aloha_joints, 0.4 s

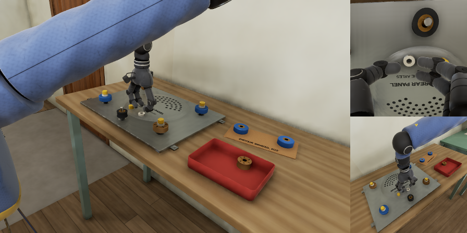R joints 119 20 -110 114 -70 21 92, 658 7 36, 1 1 -100, -1 100 1, 29, tips 0 -26 159, 15 25 160, -15 25 160. Torso joints 515. Base. Camera 140 -768 466, 60 66 -45, 76 -65 6
[2.084, 0.355, -1.925, 1.987, -1.222, 0.361, 1.607, 0.19, 0.000, -0.026, 0.159, 0.015, 0.025, 0.160, -0.015, 0.025, 0.160, 0.515, 0.000, 0.000, 0.000]

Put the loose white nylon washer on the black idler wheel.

[2.059, 0.350, -1.948, 1.996, -1.198, 0.323, 1.617, 0.16, 0.000, -0.022, 0.159, 0.015, 0.021, 0.160, -0.015, 0.021, 0.160, 0.515, 0.000, 0.000, 0.000]
